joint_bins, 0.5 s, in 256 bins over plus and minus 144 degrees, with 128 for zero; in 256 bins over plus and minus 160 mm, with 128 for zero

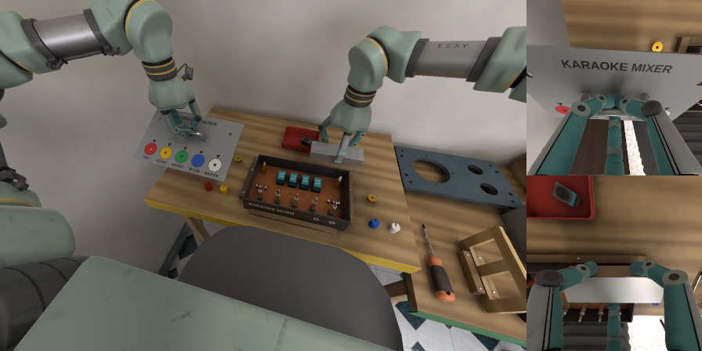R joints 110 20 -111 88 -99 93 -26, 532 -82 112, 0 0 -100, -49 -87 0, 57, tips 0 -35 146, 30 17 146, -36 20 146. L joints 116 59 -104 110 -113 114 -48, 441 325 160, 0 0 -100, 50 -87 0, 0, tips 0 7 146, 5 -2 146, -6 -3 145. Torso joints 266. Base. Camera 99 21 494, 59 16 -79, 25 -97 0

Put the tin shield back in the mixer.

127 122 131 133 127 126 141 75 128 128 128 128 125 128 128 128 128 128 128 128 128 128 128 128 19 128 128 128 128 128 128 128 128 128 128 128 128 128
